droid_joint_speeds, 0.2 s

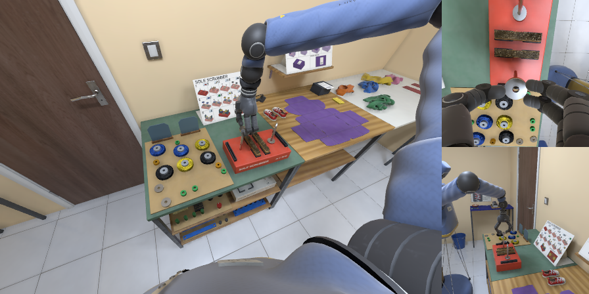R joints 121 44 -119 121 -73 15 -24, 657 -242 978, 0 0 -100, -99 -13 0, 33, tips 0 -29 159, 15 27 160, -15 26 160. Torso joints 638. Head -12 47. Camera 134 -22 1453, 67 -14 -73, -21 -98 0

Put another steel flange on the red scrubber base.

[-0.02, 0.00, 0.00, 0.01, 0.01, -0.02, 0.01, 0.88, 0.000, 0.000, 0.000, 0.000, 0.000, 0.000, 0.000, 0.000, 0.000, 0.000, 0.00, 0.00]
